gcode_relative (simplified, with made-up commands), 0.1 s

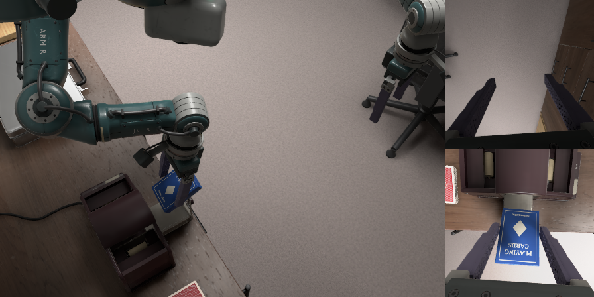R 276 -166 987, -6 -22 -97, -100 7 4, 65. L 393 298 1066, 3 -2 -100, 21 -98 3, 80. Camera 692 -319 1797, -45 30 -84, 55 84 1

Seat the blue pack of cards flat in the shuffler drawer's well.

T1 G91 G1 X0.5 Y-8.7 Z-7.0 A1.4 B0.6 C-0.5 S60.7
